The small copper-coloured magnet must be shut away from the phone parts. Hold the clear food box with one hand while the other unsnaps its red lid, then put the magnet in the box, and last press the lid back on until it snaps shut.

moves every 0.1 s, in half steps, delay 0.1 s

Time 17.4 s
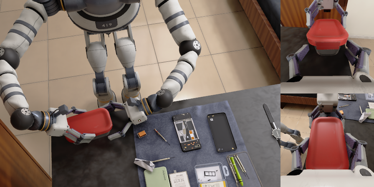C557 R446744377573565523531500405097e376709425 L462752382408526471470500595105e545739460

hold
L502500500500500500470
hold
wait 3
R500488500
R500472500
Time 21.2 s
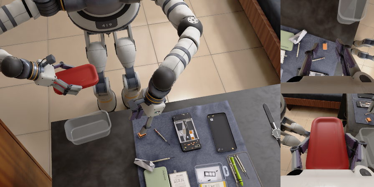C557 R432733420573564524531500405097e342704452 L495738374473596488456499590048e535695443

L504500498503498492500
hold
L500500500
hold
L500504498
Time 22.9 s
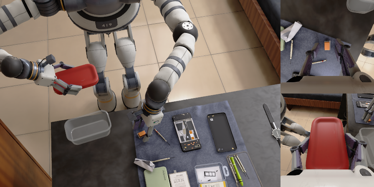C557 R432733420573564524531500405097e342704452 L496752374477597488456500590048e535701443

hold
L500498500500500500460
L500498500500500500474
L500500500
hold
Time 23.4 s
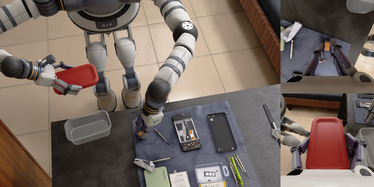C557 R432733420573564524531500405097e342704452 L496752374477597488456500590016e535701443

hold
hold
hold
hold
L496478500
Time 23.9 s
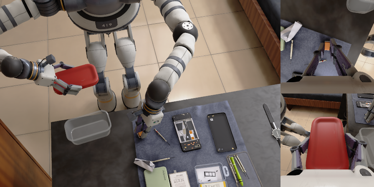C557 R432733420573564524531500405097e342704452 L496751374477597489456500590016e535701443

L490456501
L480436504498502502500
L468430506498504504500
L447444510497506508500
L425464513496508515500
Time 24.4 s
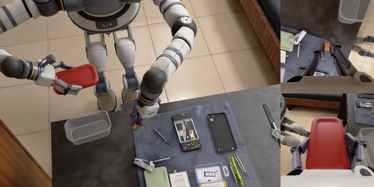C557 R432733420573564524531500405097e342704452 L488737375473595487458501591016e533694442

L409480514494510519500
L403490517492512519500
L403494517492510519500
L411494516494510519500
L433496512496508515500
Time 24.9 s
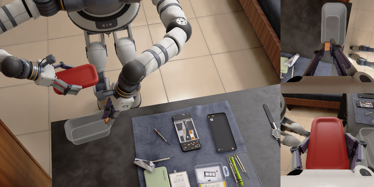C557 R432733420573564524531500405097e342704452 L461733379456588485468500595015e528696441

L453496507497506510500
L478498504499502506500
hold
hold
hold
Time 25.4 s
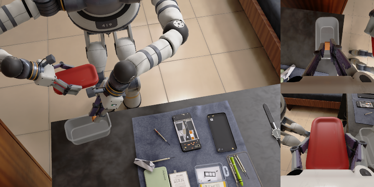C557 R432733420573564524531500405097e342704452 L457733380452587485469500595015e526697440

L496516498
L490534497
L485550496
L485556496e490536499
L487552495498498500500
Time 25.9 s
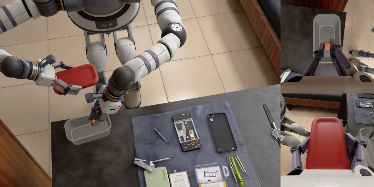C557 R432732420573564524531500405097e342704452 L454744379452587485469500595015e524702440

L490540497
L492530499
L494522499500500500510
L496514498500500500509
hold
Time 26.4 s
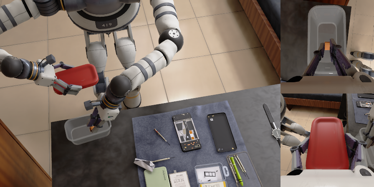C557 R432733420573564524531500405097e342704452 L452750379452587484469500595015e522706440

hold
hold
hold
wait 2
L502496502
L506476503
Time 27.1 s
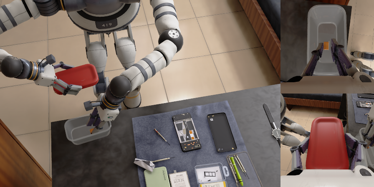C557 R432733420573564524531500405097e342704452 L453750379453587484469500595024e523706440

R502500496 L513452505
R506500479498500500500 L523430507
R511500458496500498500 L538420512
R519498435496502496500 L561436519500500504500
R523496419493502495500 L582464527499500506500
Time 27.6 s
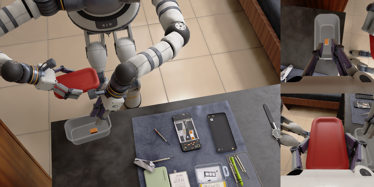C557 R435732411574563523531498405097e346704446 L461733382452586483468501595024e532698442

R528496408491502493500 L594482530499500508500
R527498404491502493500 L594490530499502508500
R527498402491504495500 L573496524501502508500
R527498404491504495500 L550498518
R523502419491504495500 L525500509502502502500
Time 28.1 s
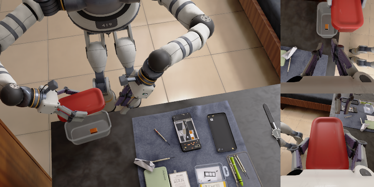C557 R442732386577560520531491405097e362706432 L482730389446582481468501595024e552701451

R519506435493502495500
R510516463
R504526485 L500500500500500500500
R500520498
R500506500498502500500
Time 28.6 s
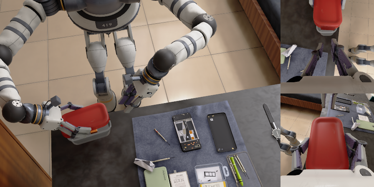C557 R445736377579559517530488405097e369708428 L483730389446582482469501595024e553701452

hold
hold
R498512500
R498522500
R500522500
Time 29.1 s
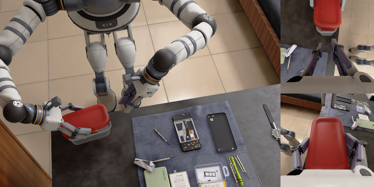C557 R444738377579559517530487405097e369709428 L483730389446582482469500595024e553701452

R502514500
R504508500
R504504500500500500500
R508504499
R510502499
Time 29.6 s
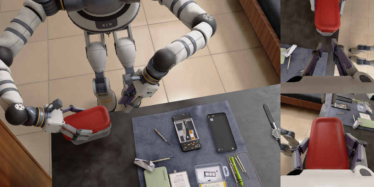C557 R446740377580558517530487405097e370710428 L483730389446582482469500595024e553701452

R508502497
R506500495500500502500
R504504496505500506500
R504506498509500509500
R502508498509500509500
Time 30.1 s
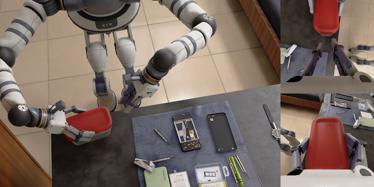C557 R447741376576561520530493405097e373709426 L483730389446582482469500595024e553701452

R502510498509500509500
R502510500509500509500
R502508500507500507500
R500506500
R500506500
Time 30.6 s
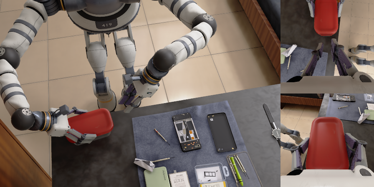C557 R447743376573564523531500405097e377708424 L483730389446582482469500595024e553701452

R500508500
R500510500
R500514500
R500518500
hold
R502518500
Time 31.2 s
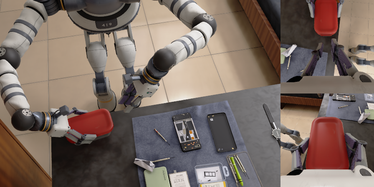C557 R447744376573564523530500405097e377708424 L483730389446582482469500595024e553701452

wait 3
R500502498
R499488494500502500500
R501480476500510500500
R503478457500518500500
R503490441500526500500
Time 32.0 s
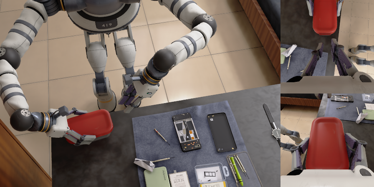C557 R447741373574564520526500403097e380706423 L483730389446582482469500595024e553701452

R504498433500530500500
R503502441498528502500
R503506455498522502500
R501514472498514500500
R500520484500508500523
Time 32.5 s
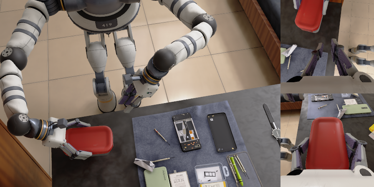C557 R448741359576565504504501400097e386706421 L483730389446582482469501595024e553701452

R501514492
hold
hold
hold
hold
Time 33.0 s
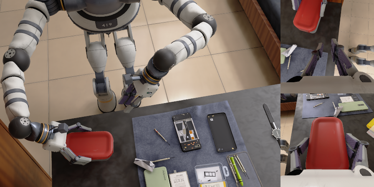C557 R449744357576565502502501400118e387707421 L483730389446582482469500595024e553701452

hold
hold
R498498500
R496484500
R492466501
R485450506
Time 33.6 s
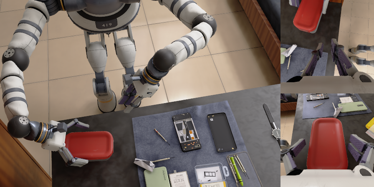C557 R448740357576565502502500400120e386705421 L483730389446582482469500595024e553701452

R477442513
R472440517
R470448522
R476460519
R483472514
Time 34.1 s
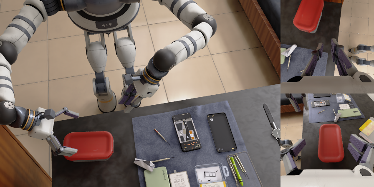C557 R440725362576565501502500400120e376699424 L483730389446582482469500595024e553701452

R493488509
hold
R500500500
hold
hold
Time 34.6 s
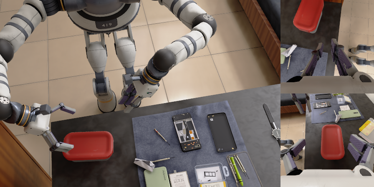C557 R440724362576565502502501400120e375698425 L483730389446582482469500595024e553701452

hold
hold
hold
hold
hold
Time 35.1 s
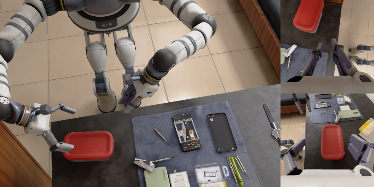C557 R440724362576565502502501400120e375698425 L483730389446582482469500595024e553701452

hold
hold
hold
hold
hold
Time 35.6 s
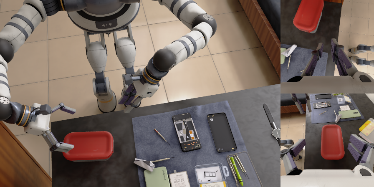C557 R440724362576565502502501400120e375698425 L483730389446582482469500595024e553701452

done
